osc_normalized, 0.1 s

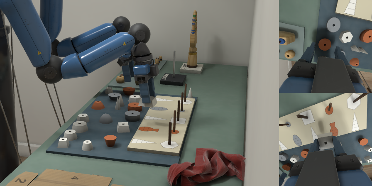R 519 -65 884, 17 -2 -99, -10 -99 0, 47. L 370 272 851, 17 0 -99, 0 -100 0, 68. Base. Camera 789 -1463 1382, -20 93 -32, 98 22 1

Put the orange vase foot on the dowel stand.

[0.131, 0.072, 0.011, -0.001, -0.010, 0.031, 0.12, 0.000, 0.000, 0.000, 0.000, 0.000, 0.000, -0.45, 0.000, 0.000, 0.000]
